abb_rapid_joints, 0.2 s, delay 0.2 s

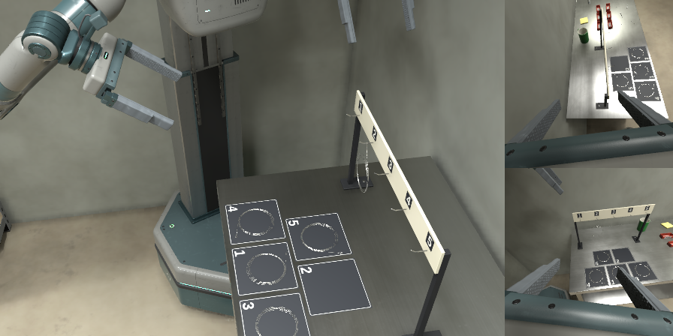R joints 9 61 20 132 -71 82 -9, 444 -305 360, 33 73 -60, 83 -52 -18, 128. L joints 157 29 -145 139 82 -40 -94, 522 170 413, 55 -8 -83, -25 -97 -7, 128. Torso joints 824. Camera 1325 -597 976, -66 36 -67, 49 87 -2
T_ROB_R: MoveAbsJ [8.8,61.3,20.3,131.5,-71.5,81.6,-8.9], vmax, fine, tool0;
T_ROB_R: g_MoveTo 128.0;
T_ROB_L: MoveAbsJ [156.7,28.8,-144.5,139.0,81.6,-40.3,-94.0], vmax, fine, tool0;
T_ROB_L: g_MoveTo 128.0;
Set_torso [824.3];

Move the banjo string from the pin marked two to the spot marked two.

T_ROB_R: MoveAbsJ [27.7,53.6,-8.0,130.2,-86.6,78.8,-7.0], vmax, fine, tool0;
T_ROB_R: g_MoveTo 125.0;
T_ROB_L: MoveAbsJ [156.7,28.8,-144.5,139.1,81.6,-40.2,-94.0], vmax, fine, tool0;
